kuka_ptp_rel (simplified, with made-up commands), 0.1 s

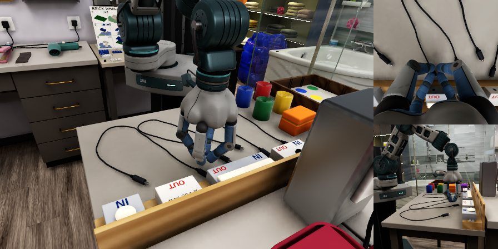R joints -3 -41 29 100 0 51 -44, 517 282 46, -1 0 -100, 5 100 -1, 13, tips 0 -15 157, 15 0 157, 0 16 158, -16 0 157. Torso joints 576. Base. Camera 908 334 360, -83 -20 -53, -26 96 5

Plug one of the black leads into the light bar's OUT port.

PTP_REL {A1 0.02, A2 -0.22, A3 0.64, A4 0.63, A5 0.02, A6 -1.26, A7 0.18}
GRIP(12.6)
